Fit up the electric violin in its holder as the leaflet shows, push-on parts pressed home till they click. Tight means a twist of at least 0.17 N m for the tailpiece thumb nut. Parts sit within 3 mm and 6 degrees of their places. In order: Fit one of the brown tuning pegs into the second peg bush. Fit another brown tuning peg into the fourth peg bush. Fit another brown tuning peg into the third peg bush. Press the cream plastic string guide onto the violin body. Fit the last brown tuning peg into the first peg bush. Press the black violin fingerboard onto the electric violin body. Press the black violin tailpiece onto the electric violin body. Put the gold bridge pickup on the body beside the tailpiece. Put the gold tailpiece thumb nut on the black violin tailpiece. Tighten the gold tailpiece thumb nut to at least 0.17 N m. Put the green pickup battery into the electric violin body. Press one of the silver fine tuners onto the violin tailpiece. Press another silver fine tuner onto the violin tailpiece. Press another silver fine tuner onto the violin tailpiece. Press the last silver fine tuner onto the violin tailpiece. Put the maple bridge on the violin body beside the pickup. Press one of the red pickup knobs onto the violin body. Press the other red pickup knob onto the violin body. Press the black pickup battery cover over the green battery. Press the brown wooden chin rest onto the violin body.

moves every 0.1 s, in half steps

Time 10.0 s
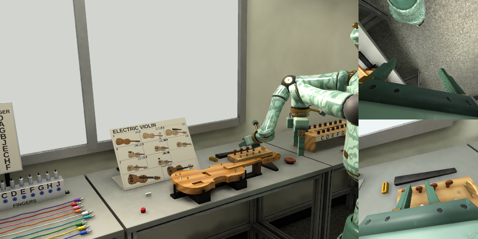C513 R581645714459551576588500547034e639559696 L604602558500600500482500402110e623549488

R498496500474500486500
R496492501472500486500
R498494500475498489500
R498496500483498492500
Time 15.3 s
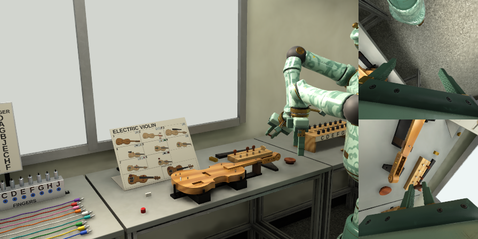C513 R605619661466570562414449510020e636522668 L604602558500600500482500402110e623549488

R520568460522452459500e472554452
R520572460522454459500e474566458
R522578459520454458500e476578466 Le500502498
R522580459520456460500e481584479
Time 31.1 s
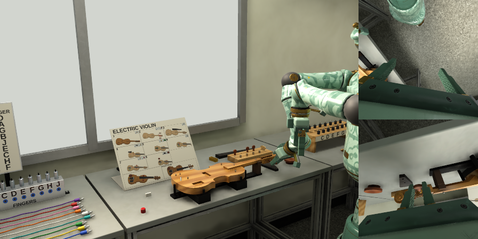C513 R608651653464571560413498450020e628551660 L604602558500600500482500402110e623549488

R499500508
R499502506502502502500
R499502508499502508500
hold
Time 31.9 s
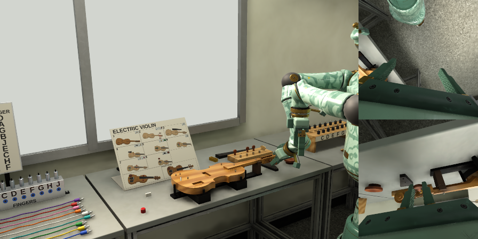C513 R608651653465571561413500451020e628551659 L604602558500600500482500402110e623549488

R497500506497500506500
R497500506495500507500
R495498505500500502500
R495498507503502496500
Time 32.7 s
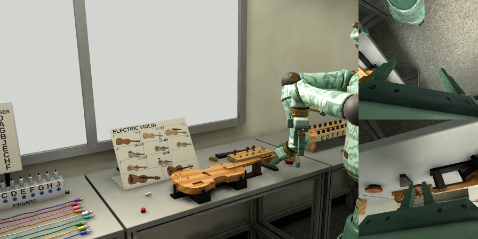C513 R608651653465571561413499451020e628551659 L604602558500600500482500402110e623549488

R499498508
R499498508504500499500
R501500508507500495500
R501502508
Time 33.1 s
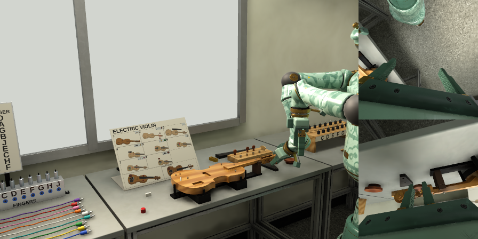C513 R608650653465572560413500450020e628551659 L604602558500600500482500402110e623549488

R499502508501502504500
R499504508497502508500
hold
R499504506502502498500
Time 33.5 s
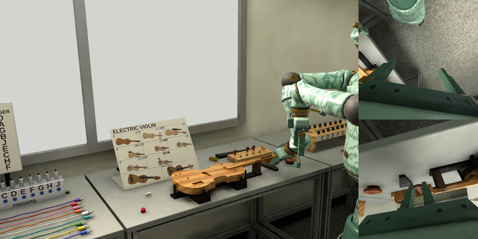C513 R608651654463571560413497450020e628551659 L604602558500600500482500402110e623549488

R497504506505502493500
R497502506
R495498505500500500500
R493498505497500506500
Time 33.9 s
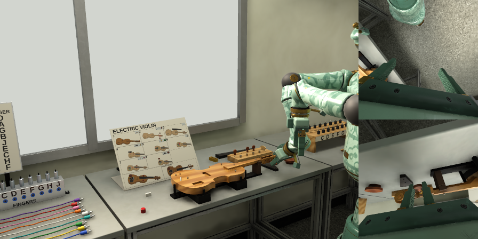C513 R608651654465571561413500451020e628552659 L604602558500600500481500402110e623549488

R494496503497500508500
R494494503500500502500
R493494505505500497500
R493494505505500497500
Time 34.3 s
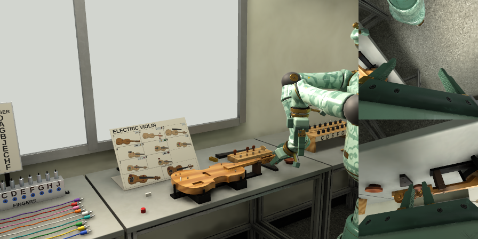C513 R608650653466571561413500451020e628551659 L604602558500600500482500402110e623549488

R495496505
R497496506499500506500
R499498506499500508500
R501500508
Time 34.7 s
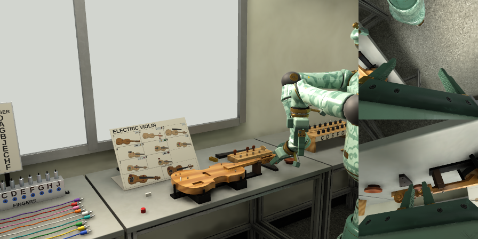C513 R608650653464571560413497451020e628551659 L604602558500600500482500402110e623549488

R501500508504500499500
R503500508505500495500
R505500511
R505502511500502502500
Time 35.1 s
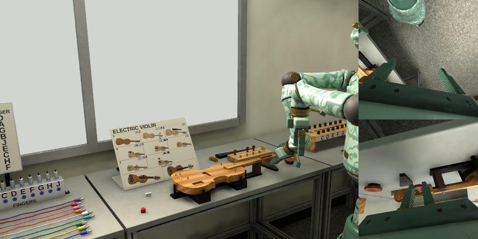C513 R608650654465571561413500450020e628551659 L604602558500600500482500402110e623549488

R503504508497502506500
R503504508
R503506508502502498500
R499506508505502495500
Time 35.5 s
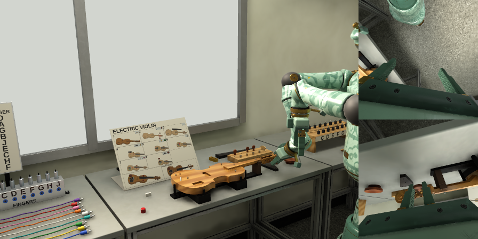C513 R609651654464571561413499450020e628551659 L604602558500600500482500402110e623549488

hold
R495500505500502502500
R493500505497502506500
R492502503497500506500
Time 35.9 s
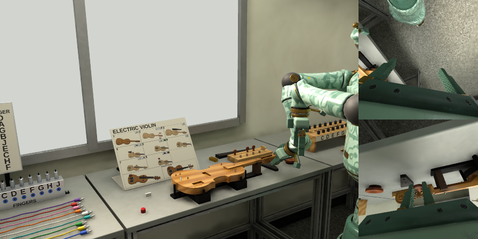C513 R609651654464571561413497451020e628552659 L604602558500600500481500402110e623549488

R492502503500500500500
R492500503503500494500
hold
R492498503
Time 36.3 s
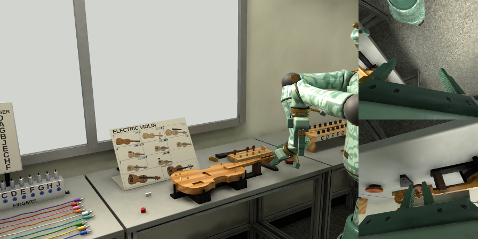C513 R608651653466571562412500452020e628552659 L604602558500600500481500402110e623549488

R492498503499498506500
R494496503497498508500
R495496505499498504500
R495496505504500499500
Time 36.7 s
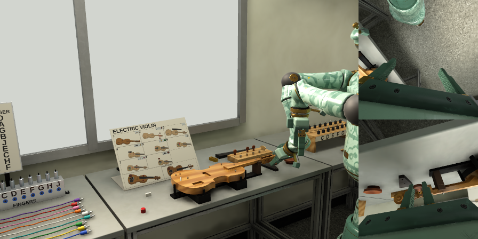C513 R608651653464571560413498451020e628551659 L604602558500600500482500402110e623549488

R495494505505500495500
R497494506502500498500
R497496506499500506500
R499496506499500508500
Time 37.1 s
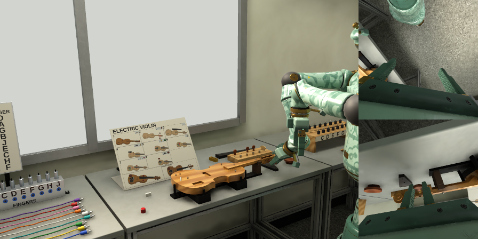C513 R607650653464572560413498451020e628551659 L604602558500600500482500402110e623549488

R499496508
R501496508504502499500
R503496508507502495500
R503498510
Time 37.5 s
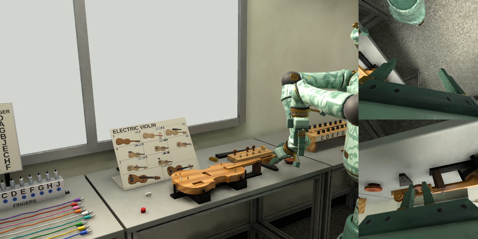C513 R608650653465571561413500450020e628550659 L604602558500600500482500402110e623549488

R503500508499502504500
R503500508497502508500
R503500510
R503500510502502498500
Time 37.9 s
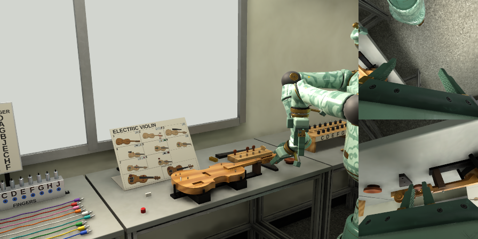C513 R608650654463571559414496450020e628550659 L604602558500600500482500402110e623549488

R505502511505502495500
R505504511505504495500
R505504511502504500500
R503502508499502506500
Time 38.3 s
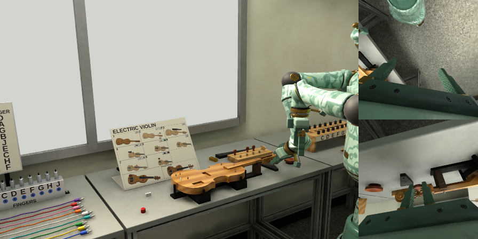C513 R609650654464571561413498450020e628551659 L604602558500600500482500402110e623549488

R501504508
R499504508500502500500
R499504508501502496500
R499502508503502496500
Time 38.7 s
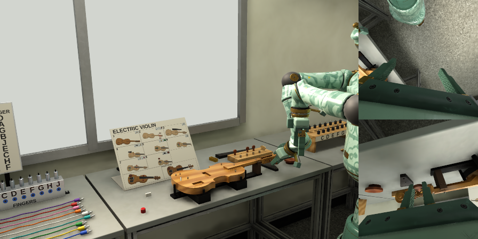C513 R609651654464571561413499451020e628551659 L604602558500600500481500402110e623549488

hold
hold
R503498496498500500500
R503498492496498499500
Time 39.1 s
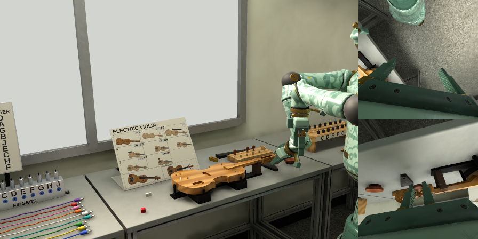C513 R609651654464571561413499450020e628551659 L604602558500600500481500402110e623549488

R501496490496496497500
R499494494498494498500
R499496496
R498498500500498500500
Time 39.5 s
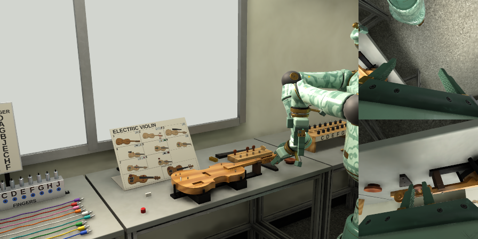C513 R608650652463572559415499448020e628550659 L604602558500600500481500402110e623549488

R500500500
hold
hold
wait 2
R502498498502498498500
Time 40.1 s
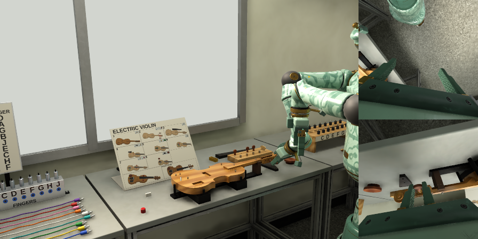C513 R608650652463572559415499447020e628550659 L604602558500600500482500402110e623549488

R500498498504498499500
R497498504
R497500510
R494500511
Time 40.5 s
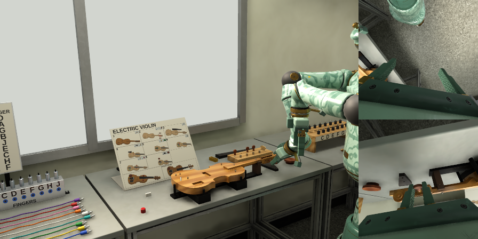C513 R608650653463571560415501447020e628550658 L604602558500600500482500402110e623549488

R494500511
R495498509e500502514
R497498510e501504520
R497500510
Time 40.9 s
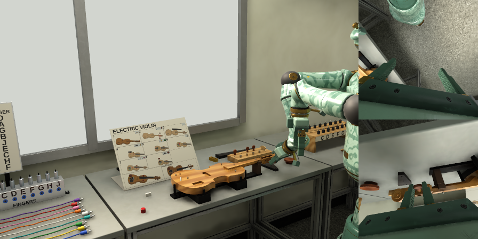C513 R607650655463572559415501447020e628550661 L604602558500600500482500402110e623549488

R494500511
R494500513
R492500515
R494500513
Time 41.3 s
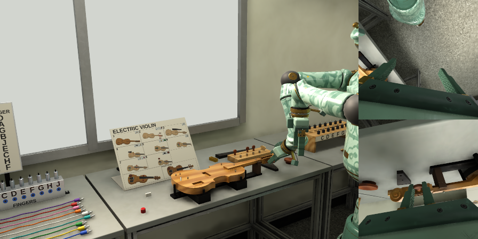C513 R606650657463572559415501447020e629550663 L604602558500600500482500402110e623549488

R492500515
R492500517e501504518
R489500521
R491500519
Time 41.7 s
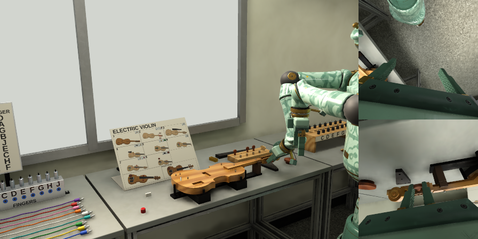C513 R605650659463572559415501447020e629550666 L604602558500600500482500402110e623549488

R494500513
R494500511
R495500507
R497500504
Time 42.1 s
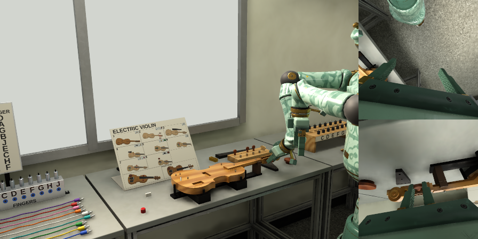C513 R605650659464572559415501447020e629550666 L604602558500600500482500402110e623549488

R500500502
R500500502
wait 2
R503500496500500500500
R505500493498500500500
